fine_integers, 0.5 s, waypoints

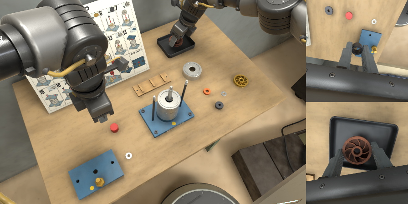R 744 -210 46, 25 9 -96, 35 -94 0, 57. L 480 220 224, 0 0 -100, -100 0 0, 21. Camera 200 243 739, 41 -27 -87, -50 -87 3
74423,-21009,4646,-30207,-5388,-4052,5711,47982,21988,22395,-22195,22229,1,2070

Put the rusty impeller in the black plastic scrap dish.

74429,-20981,3578,-30200,-5397,-4067,4573,48002,21937,22463,-22271,22167,-47,954
